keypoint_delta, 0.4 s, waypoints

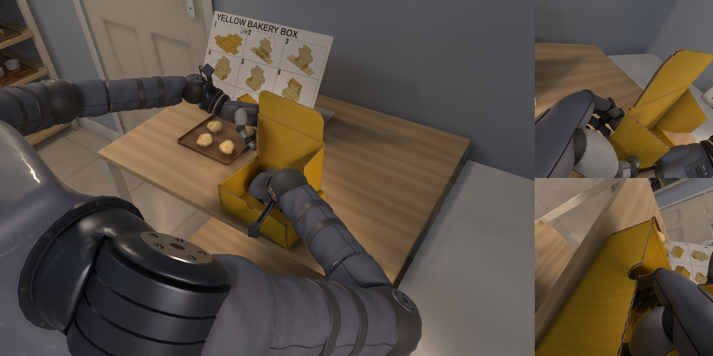R -16 702 698, 28 89 35, -73 -4 68, 51, tips 15 13 124, 21 79 125, 4 80 125, -12 81 121, -27 82 109. L -35 579 785, 35 46 -81, -91 -4 -42, 41, tips 13 -22 123, 21 -77 125, 4 -80 125, -12 -79 121, -27 -81 109. Base. Camera 1500, -3 66 75, 100 5 0

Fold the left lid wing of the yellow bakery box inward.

R498515502509499487500504497t501500500i505514500m500501500r500500500l500501500 L501506497522492502506492502t502496500i500504500m500505500r500507500l499507500 B501500500
